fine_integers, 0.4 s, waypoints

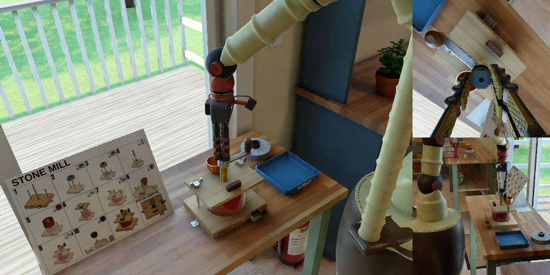R 342 448 244, -1 1 -100, -91 42 1, 32. Camera -508 666 892, 81 -16 -56, -23 -97 -5
34247,44759,24377,16895,-26479,-165,3214

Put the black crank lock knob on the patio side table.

34266,44714,24401,26896,-16310,-52,2036
